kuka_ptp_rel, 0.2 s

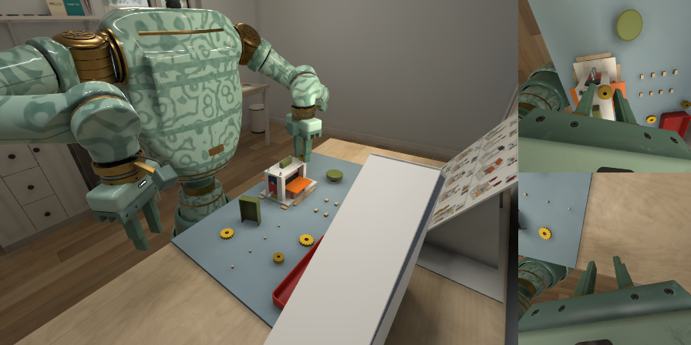R joints 80 75 -83 128 113 -102 54, 367 -327 160, 0 0 -100, 50 -87 0, 31. L joints 50 37 -56 125 116 -143 -164, 369 154 123, 0 0 -100, 93 -37 0, 33. Torso joints 328. Base. Camera 739 -423 450, -61 63 -49, 74 67 -7

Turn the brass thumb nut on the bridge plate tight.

L: PTP_REL {A1 0.02, A2 -0.11, A3 0.01, A4 -0.17, A5 -0.07, A6 0.00, A7 -0.07}
L: GRIP(33.7)
